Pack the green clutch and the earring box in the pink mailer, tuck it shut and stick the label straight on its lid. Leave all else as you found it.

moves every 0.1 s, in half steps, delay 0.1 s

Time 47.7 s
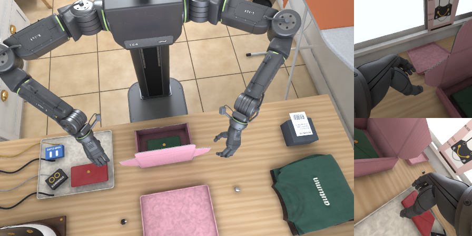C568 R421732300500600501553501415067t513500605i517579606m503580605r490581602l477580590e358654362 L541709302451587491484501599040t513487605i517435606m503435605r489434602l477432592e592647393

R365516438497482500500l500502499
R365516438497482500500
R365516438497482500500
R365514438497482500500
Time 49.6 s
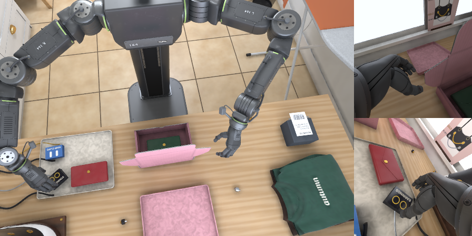C568 R370739276500600500572500430069t513499605i518580605m503580605r490581602l478579590e361667359 L541709302451587491484501599040t513487605i517435606m503435605r489434602l477432592e592647393

hold
hold
R501520501
R501542504
R501558504
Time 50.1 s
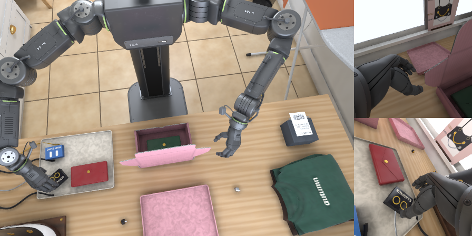C568 R370740276500600500572500430069t513499605i518580605m503580605r490581602l478579590e362668359 L541709302451587491484501599040t513487605i517435606m503435605r489434602l477432592e592647393

R503560503
R501554501
R501544501
R500528503
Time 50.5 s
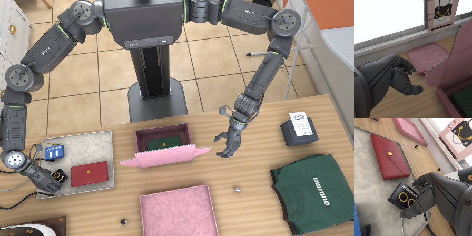C568 R370750276500600500572500430069t513499605i518580605m503580605r490581602l478579590e366674356 L541709302451587491484501599040t513487605i517435606m503435605r489434602l477432592e592647393

hold
hold
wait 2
Rt500505500i500493500m500494500r500495500l499493502
Rt500511500i500487500m500489500r500489500l499488502
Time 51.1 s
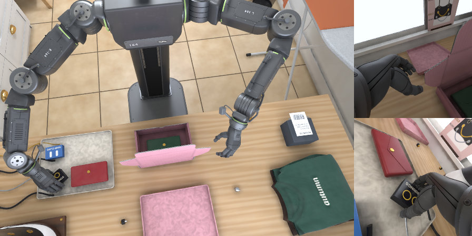C568 R370753276500600500572500430069t513499605i518580605m503580605r490581602l478579590e368676355 L541709302451587491484501599040t513487605i517435606m503435605r489434602l477432592e592647393

Rt500511500i500487500m500488500r500488500l499488501
Rt500511500i500489500m500488500r500488500
Rt500498500i500500501m500495500r500495500l500506499
Rt500503500i500499500m500501500r500496500l500501500
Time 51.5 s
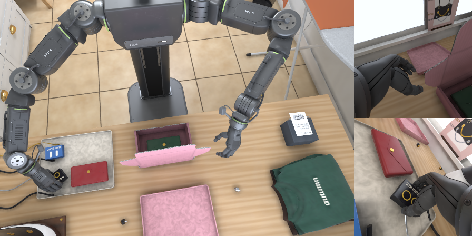C568 R370753276500600500572500430051t513505605i517569605m503569605r490569602l477567592e368676355 L541709302451587491484501599040t513487605i517435606m503435605r489434602l477432592e592647393

Rt500510500i500497500m500501500r500499500
Rt500518499i500492499m500499499l500501500
Rm500496499l500501500
Rt500517499i500491499m500495499
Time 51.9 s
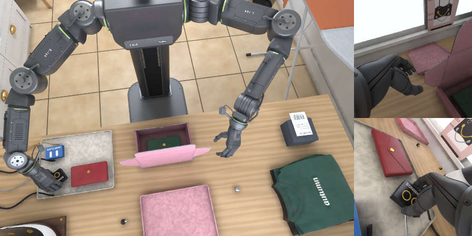C568 R370753276500600500572500430050t513506605i517569605m503569605r489568602l477570592e368676355 L541709302451587491484501599040t513487605i517435606m503435605r489434602l477432592e592647393

Rl500501500
Rl500501500
Ri500491499
hold
R500492503
R500470503
R504442504
R520418512500506500500
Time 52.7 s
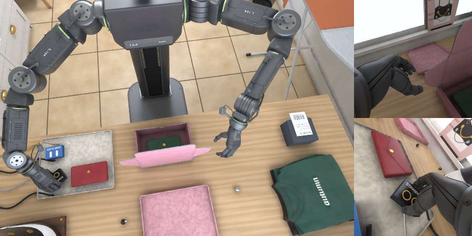C568 R370751276500600500572500430049t513506605i518569605m503569605r489568602l477571592e367676356 L541709302451587491484501599040t513487605i517435606m503435605r489434602l477432592e592647393

R541408522500512500500
R571422537500522500500
R598444550500530500500
R618462559501536499500
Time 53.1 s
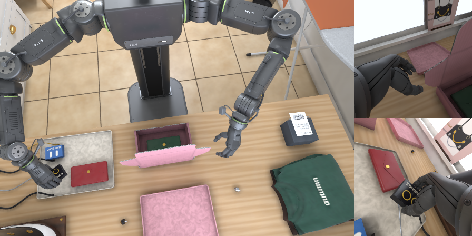C568 R377738280499600500566501425049t513506605i518569605m503569605r489568602l477571592e358666362 L541709302451587491484501599040t513487605i517435606m503435605r489434602l477432592e592647393

R630470563500538497500
R635472565499538496500
R635474565499538496500
R633474563499538496500t499516498e506490489
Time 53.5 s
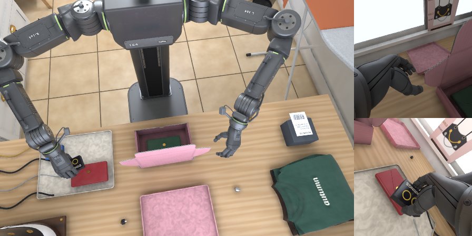C568 R397733289498600501549501413049t513506605i518569605m503569605r489568602l477571592e353658368 L541709302451587491484501599040t513487605i517435606m503435605r489434602l477432592e592647393

R630476560499538499500
R629476556499536499500
R631478552499532499500
R633480549497528497500
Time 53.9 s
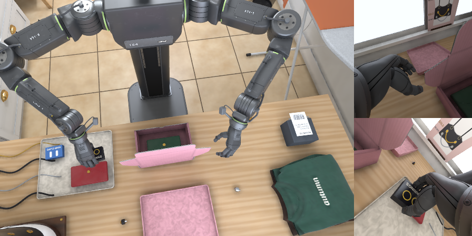C568 R418730299499600501530501405049t512506604i518569605m503569605r489568602l477571592e355658365 L541709302451587491484501599040t513487605i517435606m503435605r489434602l477432592e592647393

R635486545499522499500e574512418
R636490541499516499500e586514414
R639492535500510500500e596512413
R641494531e611514416
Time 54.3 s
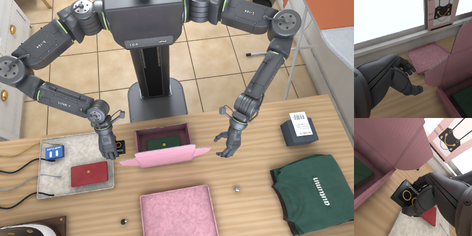C568 R440728306499600500518500402049t512506604i518569605m503569605r489568602l477571592e365660353 L541709302451587491484501599040t513487605i517435606m503435605r489434602l477432592e592647393

R641498528501502499500e617514423
R641498528e630494427
R640498527e644470433
R634498527t501516499r500497499e651450443
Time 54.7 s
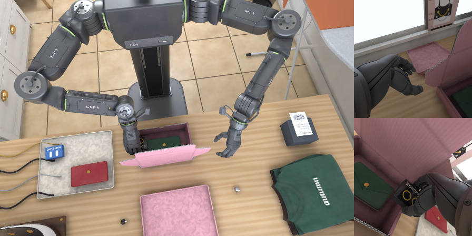C568 R464728310500600501516501401049t512506604i518569605m503569605r489568602l477571592e384662340 L541709302451587491484501599040t513487605i517435606m503435605r489434602l477432592e592647393

R627498525e651442458 Le497500494
R604498522e625456474
R579498516e599468488
R546498511e559480495
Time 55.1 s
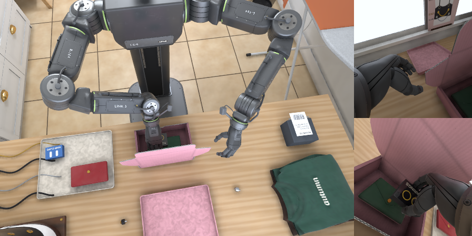C568 R484728313500600501516501401049t513506604i518569605m503569605r489568602l477571592e408654332 L542709302451587491484501599040t513487605i517435606m503435605r489434602l477432592e592646393

hold
hold
hold
hold
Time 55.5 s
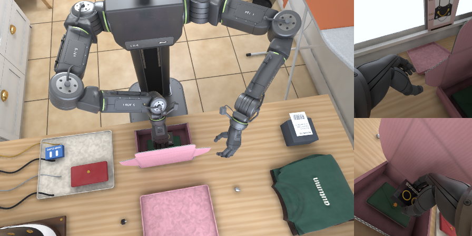C568 R488727314500600500516500401049t513506604i518569605m503569605r489568602l477571592e415651332 L542709302451587491484501599040t513487605i517435606m503435605r489434602l477432592e592647393

hold
hold
hold
R494500500
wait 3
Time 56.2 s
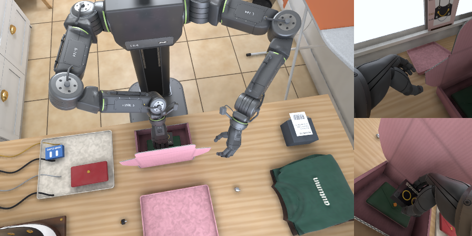C568 R488728314500600500516500401049t513506604i518569605m503569605r489568602l477571592e415651331 L542709302451587491484501599040t513487605i517435606m503435605r489434602l477432592e592647393

hold
R496528501
R494558500
R494588500e516556499
R497598500
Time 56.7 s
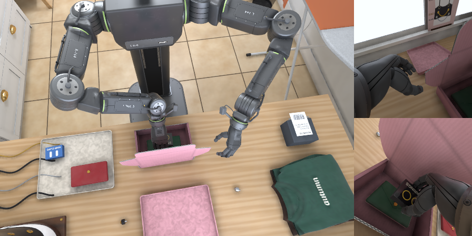C568 R487731314500600500516500401049t513506604i518569605m503569605r489568602l477571592e415654331 L542709302451587491484501599040t513487605i517435606m503435605r489434602l477432592e592647393

R499588501
R500564503
R497538503
hold
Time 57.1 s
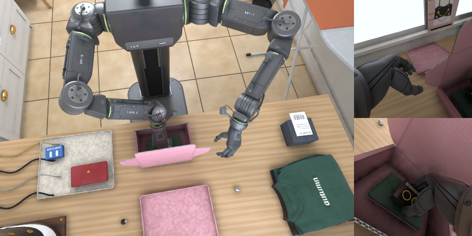C568 R487746313500600501516501401049t513506604i518569605m503569605r489568602l477571592e418663332 L542709302451587491484501599040t513487605i517435606m503435605r489434602l477432592e592648393

hold
hold
hold
Rt500508500i500496500m500498500r500499500
Rt500501500i500500501m500500501r500500501
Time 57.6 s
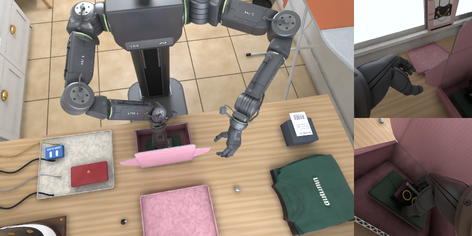C568 R487748314500600500516500401049t513506604i518568605m503568605r489568602l477571592e418665332 L542709302451587491484501599040t513487605i517435606m503435605r489434602l477432592e592648393

Rt500499500i500501500m500501500r500501500l500501500
Rt500499500i500501500m500502500r500502500l500502500
Rt500498500i500502499m500502499r500502499l500503500
Rt500498500i500503500m500503500r500503500l500503500
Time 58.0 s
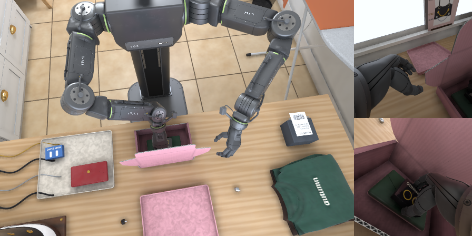C568 R487748314500600500516500401054t513504604i518570605m503570605r489570602l477573592e418665332 L542709302451587491484501599040t513487605i517435606m503435605r489434602l477432592e592648393

Rt500492500i500510500m500509500r500510500l500507498
R499498501t500493500m500509500r500510500l500506497
Rt500496500r500508500
Rl500504498
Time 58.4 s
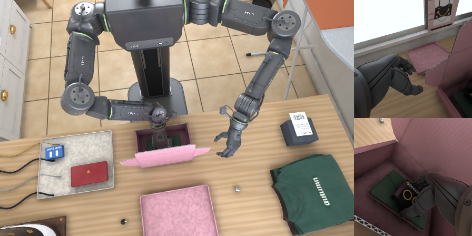C568 R487748314500600500516500401069t513497604i518580605m503579605r489579602l477578591e418665332 L542709302451587491484501599040t513487605i517435606m503435605r489434602l477432592e592648393

R499486501t500501500
R499464501
R493438504
R484418504e475444497
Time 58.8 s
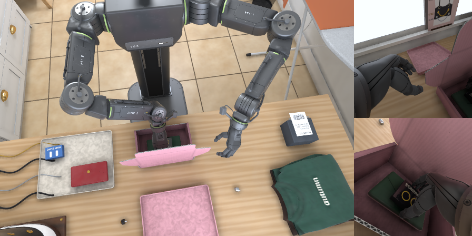C568 R488745314500600500517500401070t513498604i518581605m503580605r489581602l478578590e418664332 L542709302451587491484501599040t513487605i517435606m503435605r489434602l477432592e592648393

R479416507
R476428507
R479450507
hold
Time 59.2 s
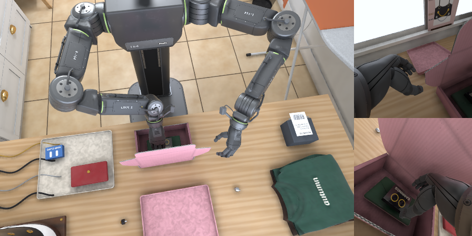C568 R485733314500600500516500401070t513498604i518581605m503580605r489581602l478578590e413656332 L542709302451587491484501599040t513487605i517435606m503435605r489434602l477432592e592648393

R493488504
hold
hold
hold
R470492498500500494500t500506500i500494500m500494500r500494500l499494501 Le499492496
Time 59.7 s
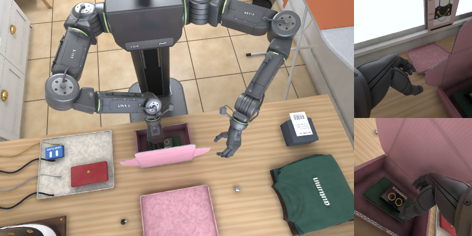C568 R483730315500600500516500401070t513498604i518581605m503580605r489581602l478578590e411653332 L542709302451587491484501599040t513487605i517435606m503435605r489434602l477432592e592648393

R442484492500500489500t500511500i500489500m500489500r500489500
R407476487502500482500t500512500i500488500m500488500r500488500
R383472485503502477500t500504500i500498500m500497500r500494500l500499499e358484543
R369466482505502476500t500505500i500498500m500499500r500495500l499497499
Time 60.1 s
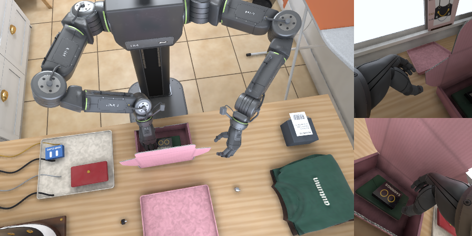C568 R474728313506600501516500401049t513508605i518570605m503570605r489570602l477570593e402652333 L542709302451587491484501599040t513487605i517435606m503435605r489434602l477432592e592647393

R366462479505500473500t500501500i500498500m500498500r500498500l499504499
R368458472505500470500t500504500i500495500m500495500r500497500l499501498
R375452462505500468500t500501500i500499500m500499500l500499499e362490605
R391444444505500462500t500508500i500497500m500499500e388492600
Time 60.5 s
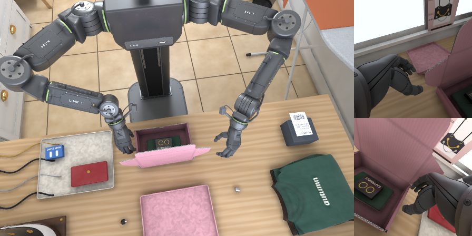C568 R453722309522598504516500401044t513511605i518567605m503567605r489567602l477571592e375650345 L541709302451587491484501599040t513487605i517435606m503435605r489434602l477432592e592647393

R409440426506500458500t500501500m500499500l500499500e425498578
R438442410505502459500t500504500i500497500m500498500l500499500
R464448402503502466500t500498500i500499500
R489462411500502477500t500499500
